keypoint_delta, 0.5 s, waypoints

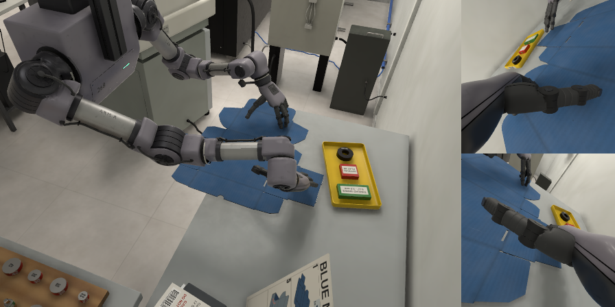R 179 870 672, -5 100 -4, 61 7 79, 96, tips 120 30 46, 30 139 102, 5 154 102, -20 140 102, -44 122 86. L 162 881 1070, 1 100 0, -72 0 69, 92, tips 104 -8 85, 27 -112 122, 5 -118 122, -13 -68 115, -31 -62 99. Base. Camera 1695, 1 71 70, 100 -1 0

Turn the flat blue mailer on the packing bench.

R500500500t500500500i500500500m500499500r500500500l500499500 L500500500497500503503500497t412520538i499507503m500514503r502529452l504524461 B500500500
